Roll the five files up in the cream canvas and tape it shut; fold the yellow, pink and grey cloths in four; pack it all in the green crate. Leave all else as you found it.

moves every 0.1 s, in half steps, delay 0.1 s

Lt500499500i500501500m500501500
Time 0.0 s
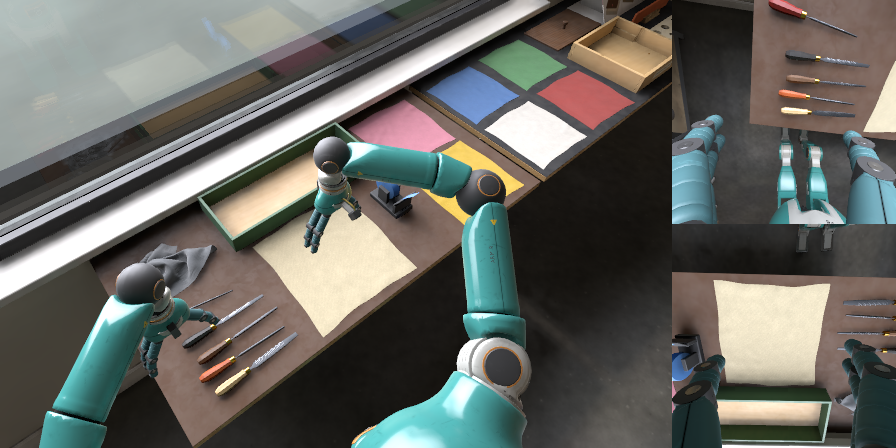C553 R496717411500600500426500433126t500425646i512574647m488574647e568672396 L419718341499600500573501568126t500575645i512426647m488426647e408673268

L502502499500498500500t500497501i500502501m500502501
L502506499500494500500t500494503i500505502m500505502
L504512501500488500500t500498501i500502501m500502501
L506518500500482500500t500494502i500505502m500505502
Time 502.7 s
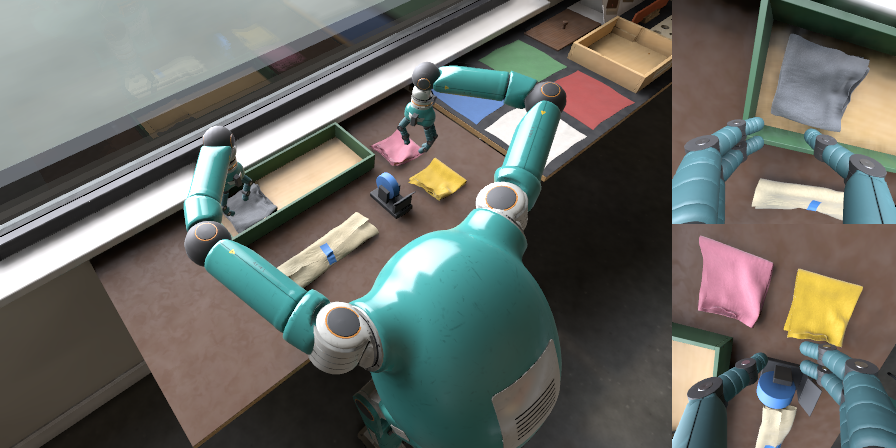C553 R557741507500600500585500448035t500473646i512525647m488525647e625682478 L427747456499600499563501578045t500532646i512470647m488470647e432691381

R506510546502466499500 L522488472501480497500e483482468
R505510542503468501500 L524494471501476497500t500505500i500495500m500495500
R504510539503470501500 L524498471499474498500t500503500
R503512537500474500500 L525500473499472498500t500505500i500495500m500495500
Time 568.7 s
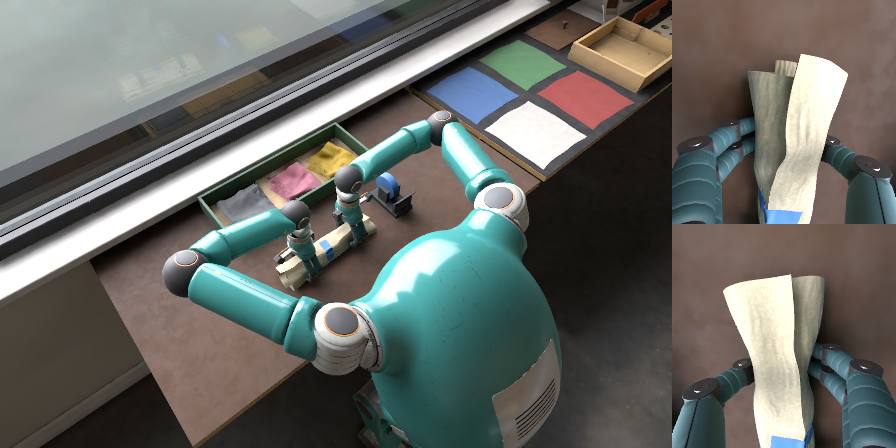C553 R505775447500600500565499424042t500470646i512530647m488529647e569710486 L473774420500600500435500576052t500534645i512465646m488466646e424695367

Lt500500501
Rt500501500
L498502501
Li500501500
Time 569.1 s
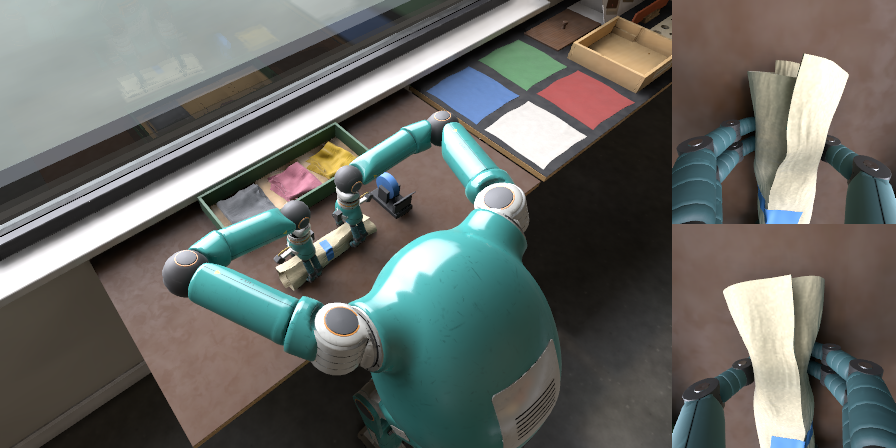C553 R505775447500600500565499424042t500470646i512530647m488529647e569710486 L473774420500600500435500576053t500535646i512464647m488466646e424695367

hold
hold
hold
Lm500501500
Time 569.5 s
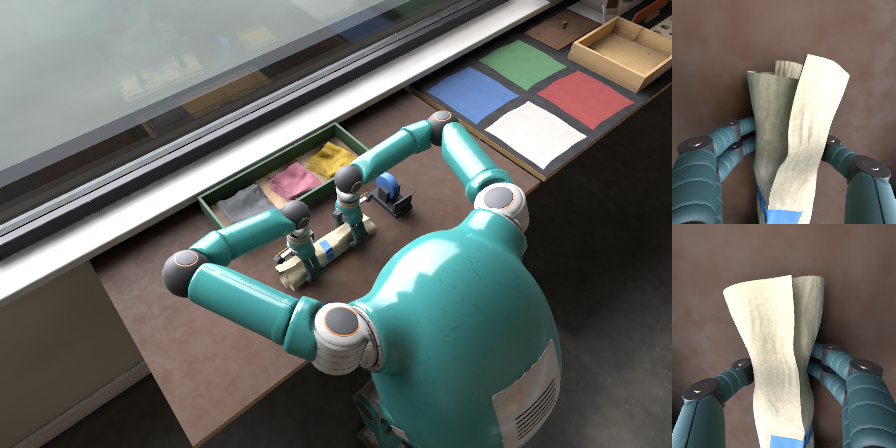C553 R505775447500600500565499424042t500470646i512530647m488529647e569710486 L473774420500600500435500576053t500535646i512464647m488466647e424695367

hold
hold
hold
Rt500504499i500496499m500496499 Lm500501500
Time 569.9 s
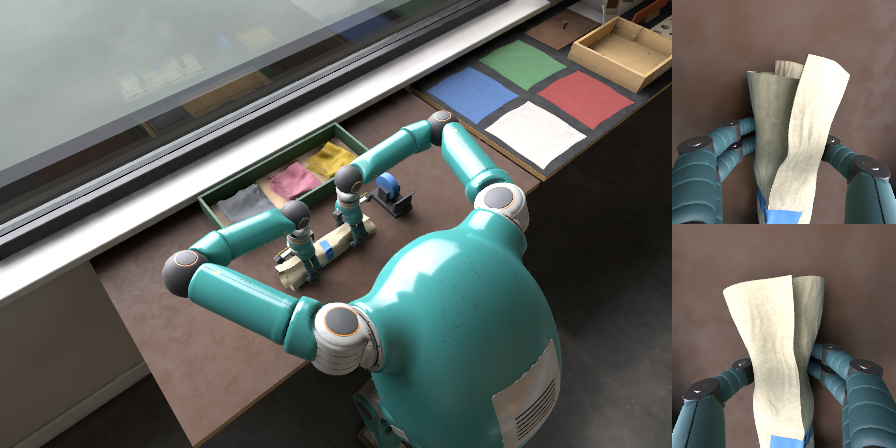C553 R505775447500600500565499424042t500470646i512530647m488529647e569710486 L473774420500600500435500576053t500535646i512464647m488466647e423695367

Rt500507498i500494499m500494499 Lt500500499
Rt500510497i500492498m500492498 Lt500497499
Rt500510497i500492498m500492498 Lt500494499i500504500m500504500
Rt500510498i500492498m500492498 Lt500490498i500507499m500507499
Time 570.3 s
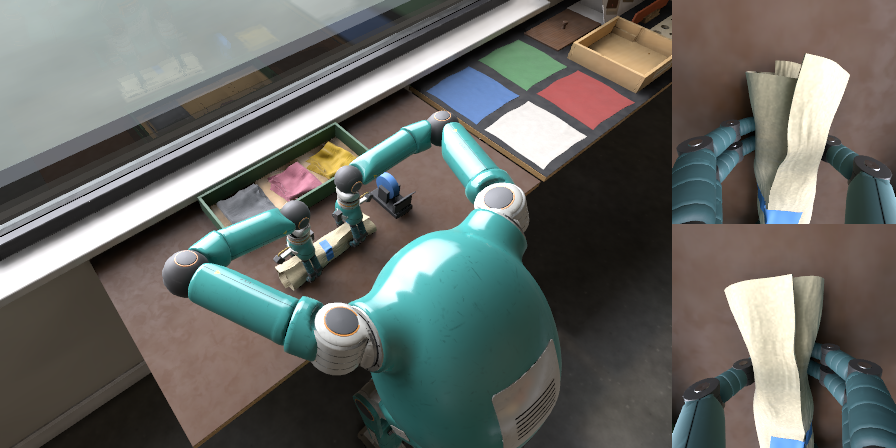C553 R505775447500600500565499424039t500472645i512528647m488528647e569710486 L473774420500600500435500576053t500535645i512464647m488466647e423695367

Lt500489498i500508499m500508499
Rm500493499 Li500509499m500508499
Rt500508498i500493499 Lt500490498m500508499
Rm500493499 Lt500490498i500508499m500508499
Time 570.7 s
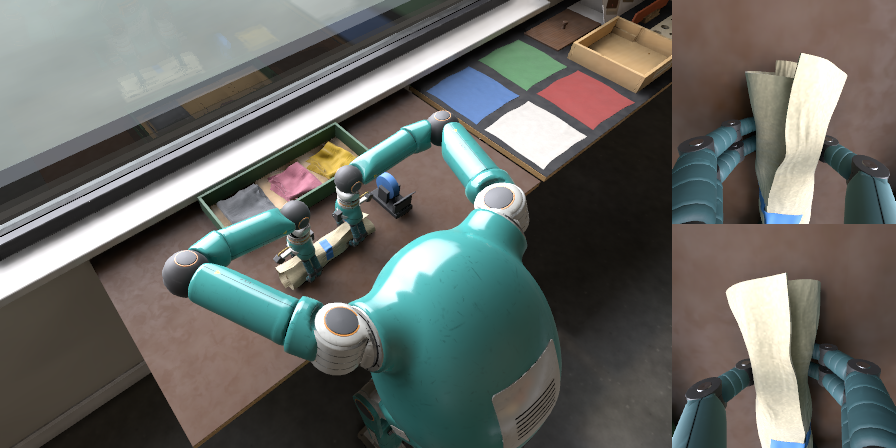C553 R505775447500600500565500424034t500475645i512526646m488526646e569710486 L473774420500600500435500576048t500532645i512466647m488467647e423695367

Rm500493499
hold
Rt500509498 Li500508499
Rm500493498
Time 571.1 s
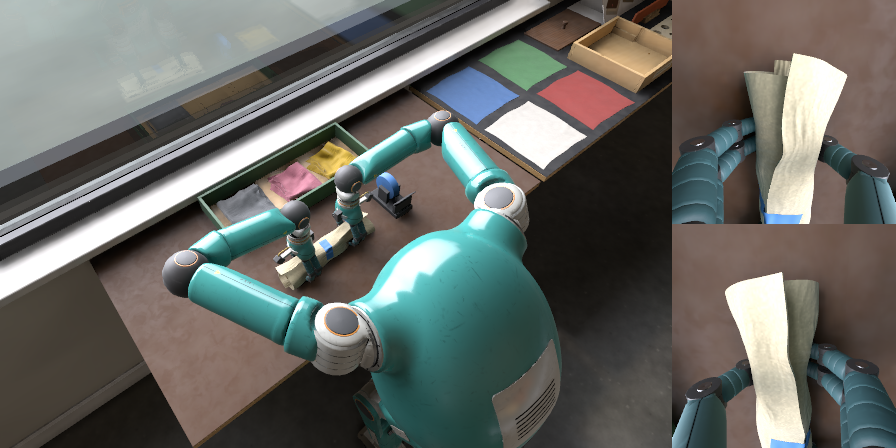C553 R505774447500600500565499424033t500475645i512525646m488525646e569709486 L473774420500600501435500576048t500532645i512466647m488468647e424695367

hold
Ri500493499
R500500500m500492499 L500498500
R500496500 L500494500
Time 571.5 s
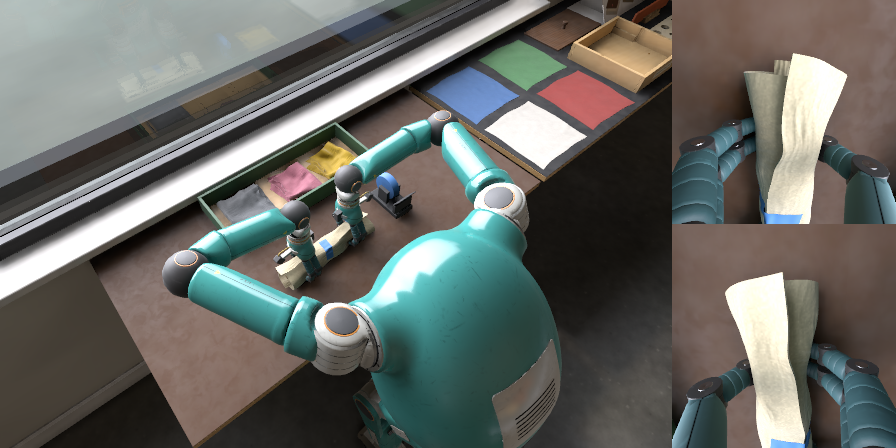C553 R505774448500600500565499424032t500475645i512525646m488525646e569709486 L473774420500600501435500576048t500532645i512466647m488468647e423695367

R500490500i500493498 L500488500
R500484500t500509498i500493498m500492498 L500484500m500508498
R500482500i500493498 L498480501t500490498i500508498
R500478500t500507498 L498478501t500491498i500508498m500508498
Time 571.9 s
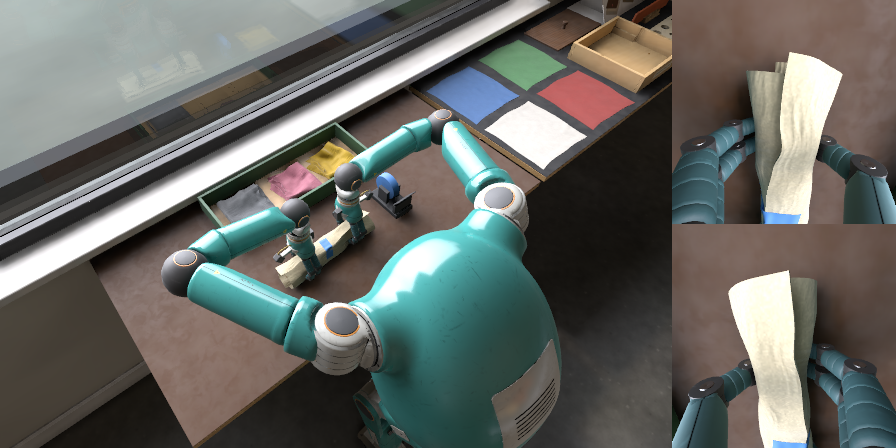C553 R505772447500600500565499424027t500478644i512523646m488522646e569708486 L473772420500600500435500576044t500530645i512467647m488469646e423694366

R500476500 L499478503t500491498i500508499
R499476503t500505499i500495499m500495499 L499476503m500507499
R497476503t500504499m500496499 L497476503t500491498
R495476504i500496499 L496476506
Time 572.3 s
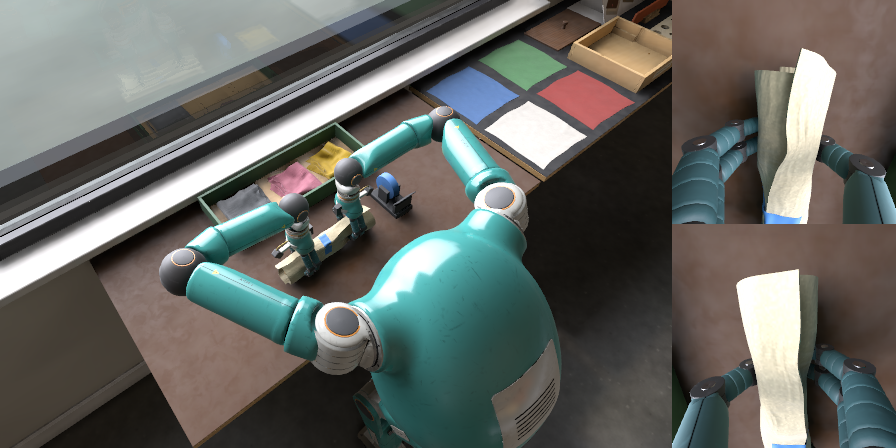C553 R505767448500600500565500424026t500479644i512522646m488522646e569706486 L473767420500600500435500576041t500529645i512469646m488471646e423692365

R496478506t500504499m500497499 L494476506
R494480506t500503499 L494478506t500492498
R494484506t500503500 L494484506m500506499
R496488506i500497500m500498500 L496488506i500506499
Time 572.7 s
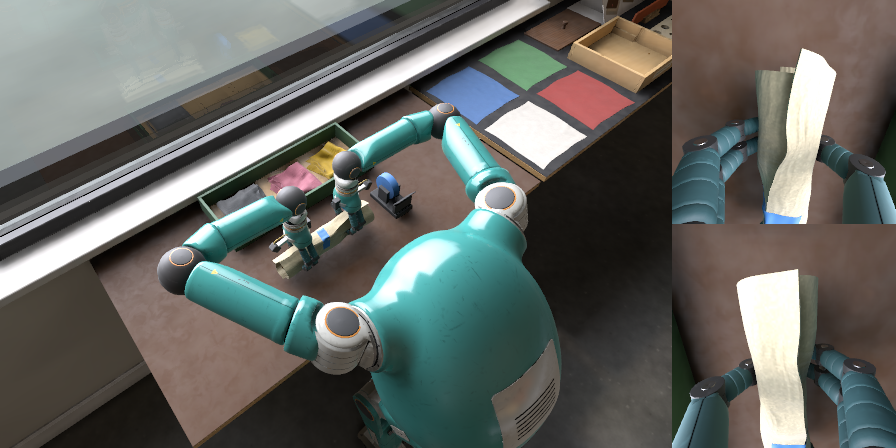C553 R504763449500600500565500424026t500478645i512523646m488522646e568703486 L471762422500600500435500576041t500529645i512470646m488471646e423689365

R497492503t500503500 L497490503t500493498
Lm500505499
R500498500 Lt500493499i500505499
Rt500502499 Lt500494499m500505500
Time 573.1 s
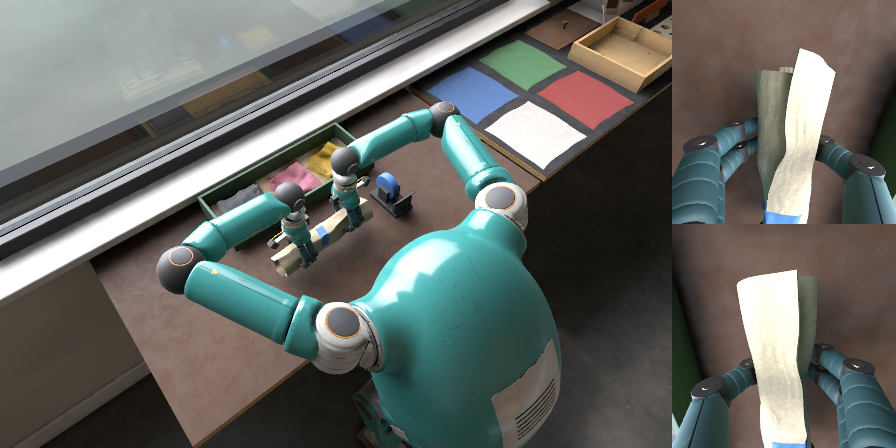C553 R503761450500600500565500424027t500478645i512523647m488522647e568702486 L471760422500600500435500576041t500529645i512470646m488472646e424688365

Ri500497499
hold
Rt500502500
Rt500505499i500495499m500496499 Lt500491498i500507499m500506499
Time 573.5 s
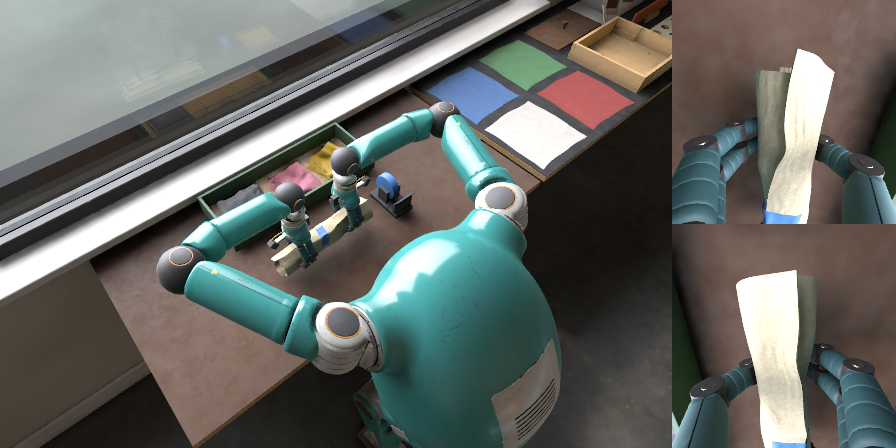C553 R503761450500600500565500424028t500477645i512523647m488522647e568702486 L471761422500600500435500576041t500529645i512470646m488472647e424688365

Rt500509498i500493498m500493498 Lm500507499
Rt500510497i500491498m500492498 Lt500490497i500508498m500508498
Rt500510497 Lt500489497
Rt500507497i500493498m500493498 L500500500t500494499i500506499m500506499
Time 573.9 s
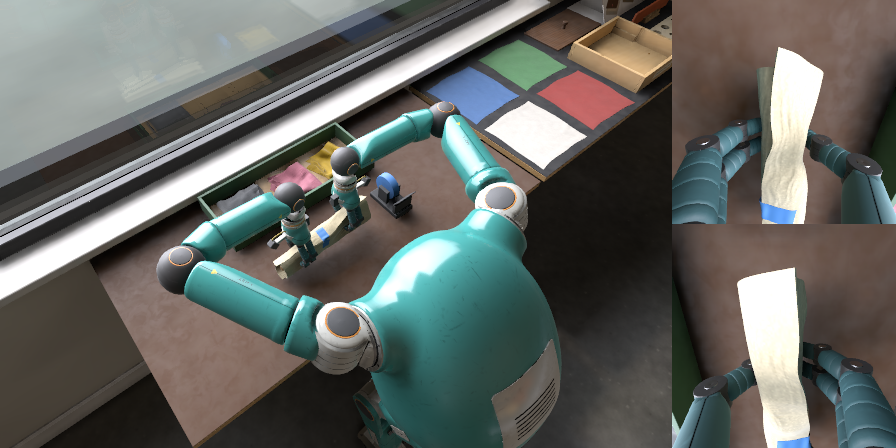C553 R503761450500600500565500424020t500482644i512519646m488519646e568702486 L471760422500600500435500576030t500523644i512475646m488476646e423688365

Rt500507498 Lt500506503i500499502m500497502
L500502500m500496502
hold
Rt500507498i500495499
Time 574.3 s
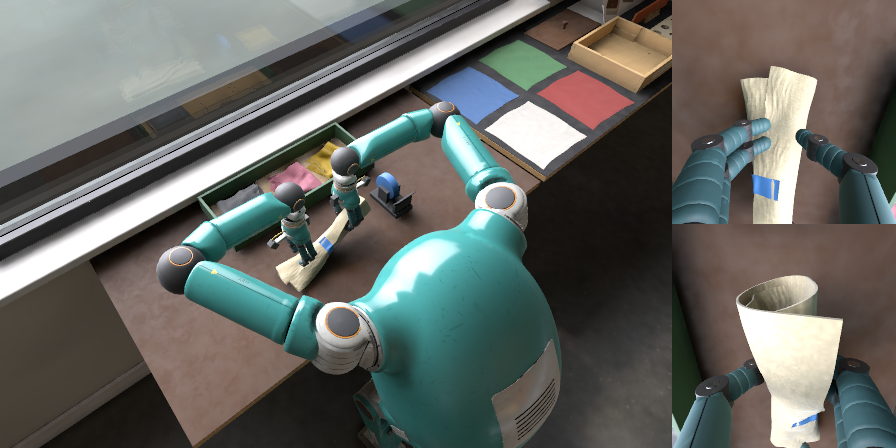C553 R503761450500600500565499424016t500483644i512517646m488517646e568702486 L471761422500600500435500576029t500523645i512477646m488477646e424688365

Lt500501500
R500500500i500494499
R500502500m500493498
R500504500 Lt500503500i500497500m500497500
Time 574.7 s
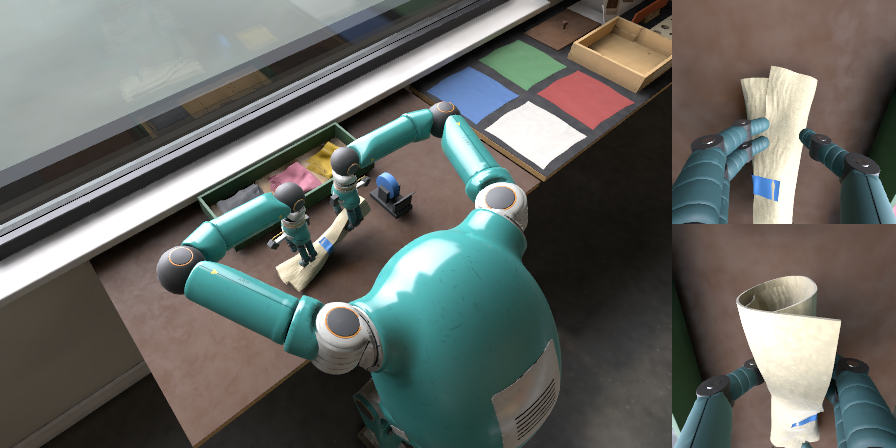C553 R503761450500600500565500424016t500484644i512517646m488517646e568702486 L471761422500600500435500576032t500526646i512476647m488476647e424689365

R502504499
R502506499i500495498m500494498 Lt500505500i500495500m500495500
R500506500t500506498 L500498500
R500506500i500496499m500495499 Lt500505500i500495500m500495500
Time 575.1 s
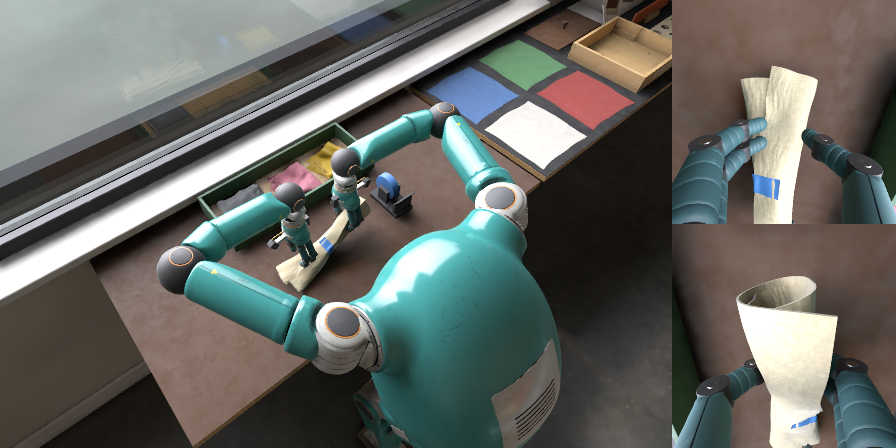C553 R503762450500600500565499424016t500483644i512516646m488517646e568703486 L471761422500600500435500576039t500529646i512473647m488473647e424689365

R500506500 Li500496500m500496500
R502508499t500505499 Lt500505500i500494500m500494500
R502508499
R502506499 Lt500505500i500494500m500494500
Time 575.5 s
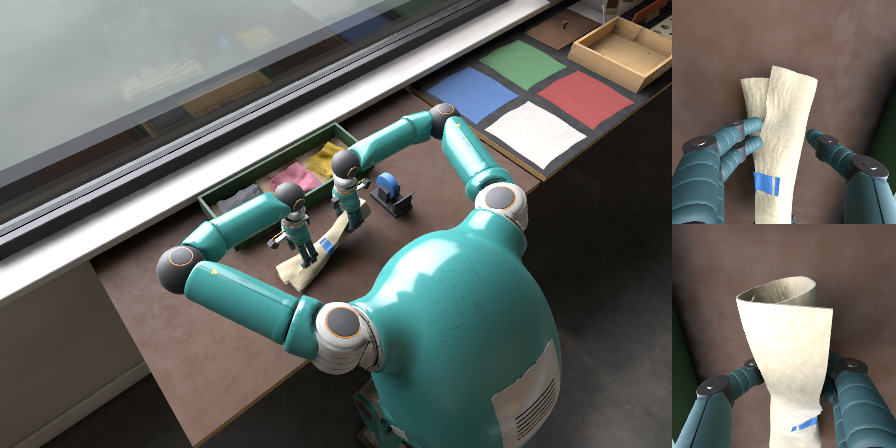C553 R503764450500600500565500424016t500483645i512517646m488517646e568704486 L471760422500600500435500576049t500534646i512468647m488468647e424688365

R500506500t500504499i500496499m500496499 Li500496500
R500508500i500497499 Lt500506500i500495500m500495500
R502508499t500503499m500497499 Li500496500
R502508499i500498499 Lt500506500i500494500m500495500
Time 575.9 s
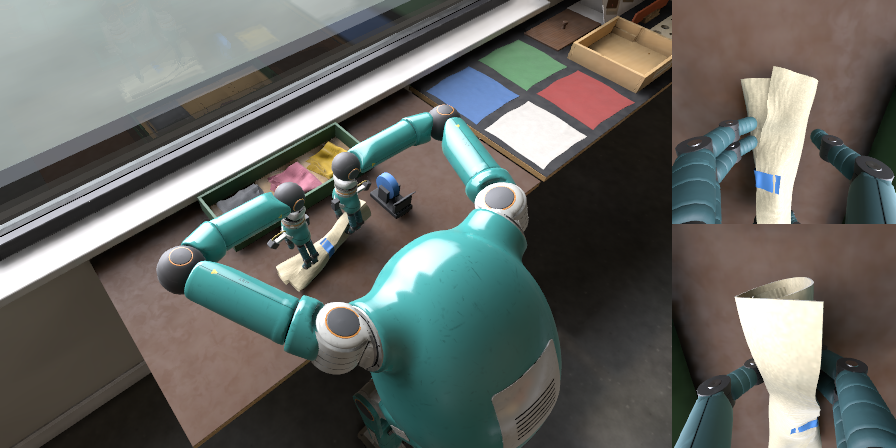C553 R504766450500600500565499424016t500483645i512517647m488517646e569705486 L471760422500600500435500576060t500539646i512462647m488462647e424688365

R501506502t500502499m500498499 L500498500i500496500
R500506500m500498500 Lt500505500i500495500m500495500
R500506500t500502500
R502506499t500503499 Lt500503500i500496500m500496500
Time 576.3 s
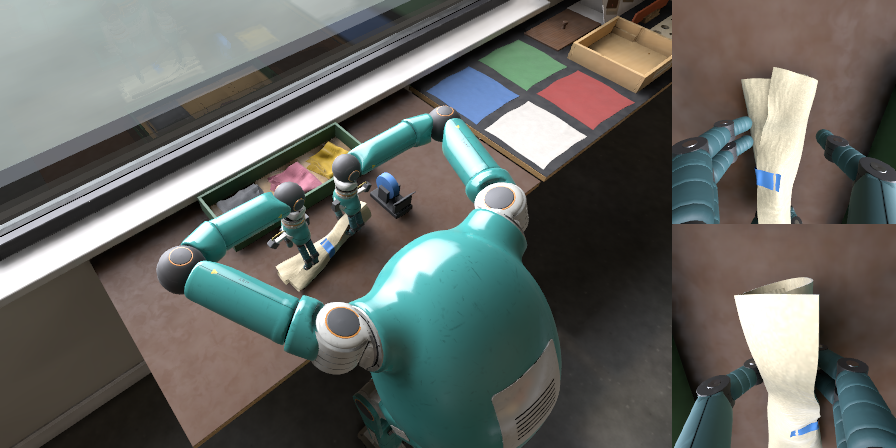C553 R504767450500600500565500424017t500483645i512517646m488517646e569706486 L471760422500600500435500576071t500545646i512457647m488457647e424688365

hold
R500502500
Rt500502500
Ri500498500
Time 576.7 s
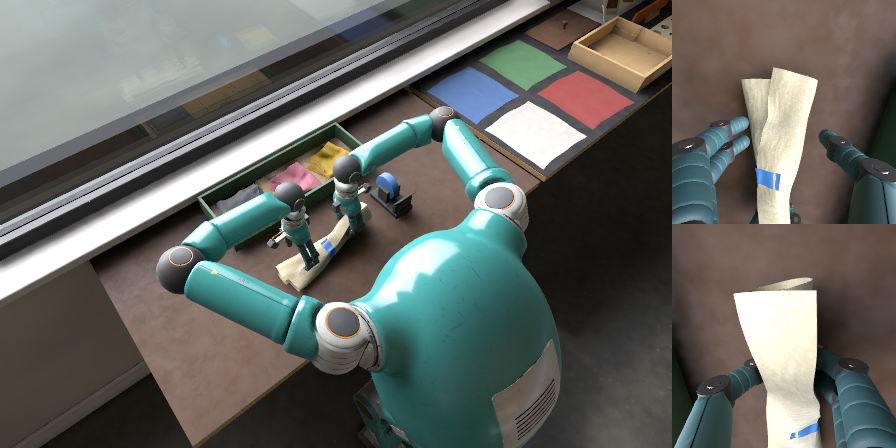C553 R504768450500600500565500424017t500483645i512517647m488516647e569707486 L471760422500600500435500576077t500548646i512453647m488454647e424688365

Rt500501500
hold
Rm500499499 Lt500501500i500499500m500498500
R500500500i500499499 L502502499
Rt500498500i500502500m500502500 L501502497t500503500i500497500m500497500
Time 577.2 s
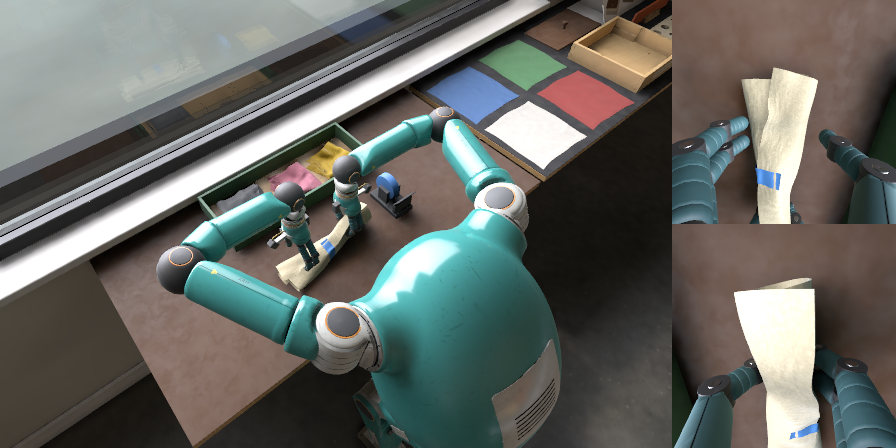C553 R504768450500600500565499424017t500482646i512517647m488516647e569707486 L471760422500600500435500576078t500548646i512453647m488453647e424688365

Rt500497500i500503500m500503500 L503504497
R501502497t500495500i500504500m500505500 L503504497t500504500i500496500m500496500
Rt500495499i500505499m500505500 L503506497
R500502500t500496499i500504499m500505500 L503506495t500504500i500496500m500496500
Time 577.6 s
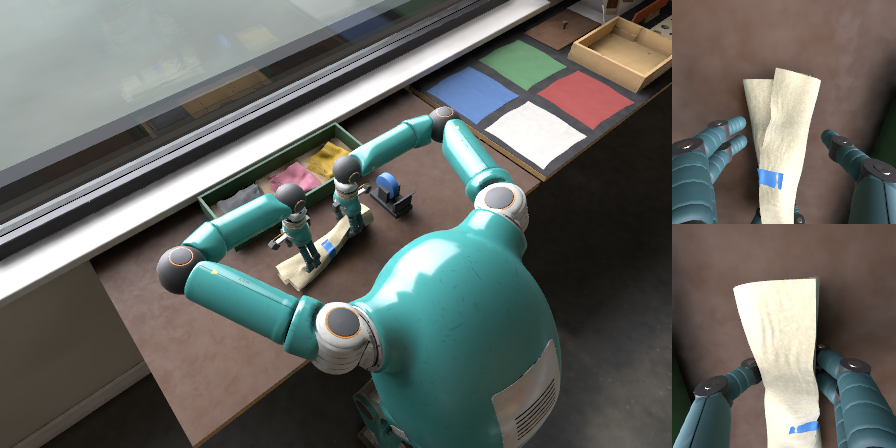C553 R504769450500600500565499424025t500478646i512521647m488520647e569707486 L471761422500600500435500576084t500551646i512450647m488450647e423689365

R500502500t500495500i500504500m500506500 L503506495
Rt500495499i500505500m500507499 L503506497t500504500i500496500m500496500
R499502498t500496500m500504500 L503508497t500504500i500496500
Rt500496500i500505500m500504500 L503508497t500504500i500496500m500496500
